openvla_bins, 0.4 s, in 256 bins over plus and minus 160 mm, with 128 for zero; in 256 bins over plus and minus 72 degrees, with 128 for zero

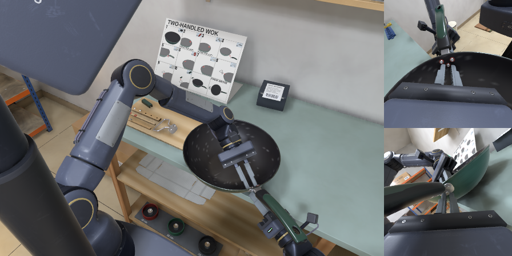R 189 203 805, -51 -65 56, 69 8 72, 7. L 179 171 823, 39 90 -20, -91 41 5, 13. Base. Camera 746, 0 -74 -67

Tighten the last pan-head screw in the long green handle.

128 128 128 128 128 128 10 126 129 128 109 83 149 21 128 128 128
